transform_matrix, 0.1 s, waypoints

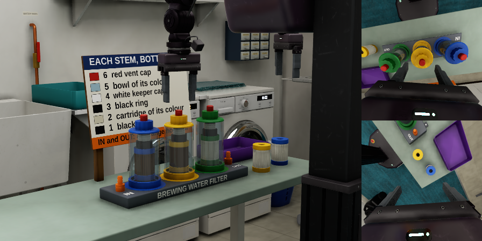R 335 -400 1086, 0 0 -100, 88 -47 0, 110. L 411 -10 1036, 0 0 -100, 24 97 0, 70. Base. Camera -693 1011 1218, 72 -67 -16, -68 -73 0
right matrix: 0.468 0.884 -0.003 0.335 0.884 -0.468 -0.001 -0.400 -0.002 -0.002 -1.000 1.086; gripper: 0.110
left matrix: -0.972 0.237 -0.002 0.411 0.237 0.972 0.002 -0.010 0.003 0.002 -1.000 1.036; gripper: 0.070
base: 0.000 0.000 0.000

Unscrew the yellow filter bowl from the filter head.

right matrix: 0.460 0.888 0.001 0.335 0.888 -0.460 0.001 -0.400 0.002 0.000 -1.000 1.086
left matrix: -0.823 0.568 0.002 0.412 0.568 0.823 -0.001 -0.010 -0.002 0.001 -1.000 0.994
base: -0.001 -0.001 0.000
